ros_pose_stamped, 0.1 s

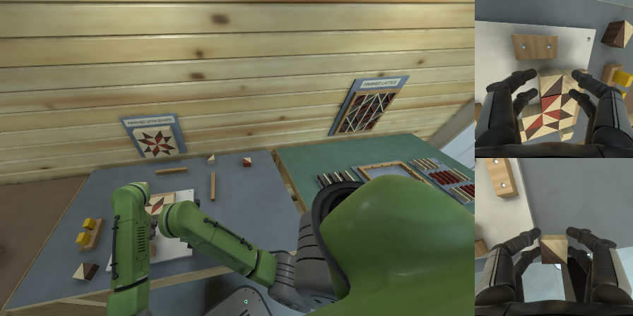R 362 -37 103, 18 -11 -98, -49 -87 1, 39, tips 18 -27 146, 18 27 146, -18 29 147, -18 -29 147. L 495 171 79, 11 30 -95, 33 89 32, 54, tips 18 35 147, 18 -35 147, -18 -35 146, -18 35 147. Base. Camera 103 -41 717, 62 -36 -70, -50 -86 0
right_pose: {position: {x: 0.3622, y: -0.0365, z: 0.1027}, orientation: {x: 0.962, y: -0.253, z: 0.102, w: 0.031}}
right_gripper: {position: 0.0388}
right_thumb: {thumb_x: 0.0184, thumb_y: -0.0274, thumb_z: 0.1463}
right_index: {index_x: 0.0184, index_y: 0.0273, index_z: 0.1465}
right_middle: {middle_x: -0.0184, middle_y: 0.0291, middle_z: 0.1469}
right_ring: {ring_x: -0.0184, ring_y: -0.0288, ring_z: 0.1468}
left_pose: {position: {x: 0.4948, y: 0.1715, z: 0.0788}, orientation: {x: 0.176, y: 0.971, z: 0.158, w: 0.029}}
left_gripper: {position: 0.0536}
left_thumb: {thumb_x: 0.0184, thumb_y: 0.0349, thumb_z: 0.1466}
left_index: {index_x: 0.0184, index_y: -0.0348, index_z: 0.1466}
left_middle: {middle_x: -0.0184, middle_y: -0.0353, middle_z: 0.1463}
left_ring: {ring_x: -0.0184, ring_y: 0.0346, ring_z: 0.1468}
base: {forward: 0.0000, left: 0.0000, turn_left: 0.000}

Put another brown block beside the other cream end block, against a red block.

right_pose: {position: {x: 0.3823, y: -0.0275, z: 0.1031}, orientation: {x: 0.937, y: -0.332, z: 0.098, w: 0.037}}
right_gripper: {position: 0.0394}
right_thumb: {thumb_x: 0.0184, thumb_y: -0.0277, thumb_z: 0.1463}
right_index: {index_x: 0.0184, index_y: 0.0270, index_z: 0.1465}
right_middle: {middle_x: -0.0184, middle_y: 0.0236, middle_z: 0.1459}
right_ring: {ring_x: -0.0184, ring_y: -0.0233, ring_z: 0.1459}
left_pose: {position: {x: 0.4934, y: 0.1839, z: 0.0886}, orientation: {x: 0.183, y: 0.971, z: 0.149, w: 0.034}}
left_gripper: {position: 0.0541}
left_thumb: {thumb_x: 0.0184, thumb_y: 0.0351, thumb_z: 0.1467}
left_index: {index_x: 0.0184, index_y: -0.0351, index_z: 0.1466}
left_middle: {middle_x: -0.0184, middle_y: -0.0349, middle_z: 0.1463}
base: {forward: 0.0001, left: 0.0001, turn_left: 0.000}
